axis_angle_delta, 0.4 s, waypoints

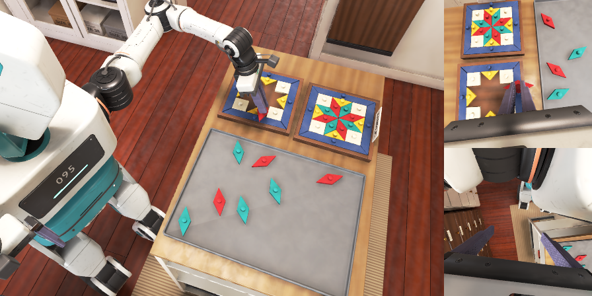R 212 -181 227, 0 0 -100, 0 100 0, 128. L 352 542 97, 35 12 -93, 33 -94 1, 14. Base. Camera 599 -67 936, -28 42 -86, 83 56 1

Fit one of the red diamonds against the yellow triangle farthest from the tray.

right position: 0.0 0.0 0.0
left position: -6.3 10.2 -1.2; rotation: 0.01 0.01 1.00 18.8; gripper: 0.8
